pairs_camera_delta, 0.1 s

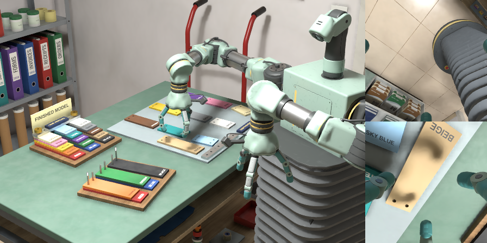R -15 27 2081, -2 92 39, -57 31 -76, 85, tips 0 -51 147, 44 25 147, -44 25 147. L 204 154 1514, 1 90 43, -53 -36 77, 142, tips 0 82 147, 71 -41 147, -71 -41 147. Base. Camera 1840, -1 -90 -43

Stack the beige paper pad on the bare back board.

R: position x=-1 y=+16 z=+8 rotation rx=+0.0 ry=+0.0 rz=-0.1 grip=+1 index index_x=+0 index_y=+0 index_z=+0 middle middle_x=+0 middle_y=+0 middle_z=+0 | L: position x=-1 y=+0 z=+0 | base forward=+0 left=+0 turn_left=+0.0
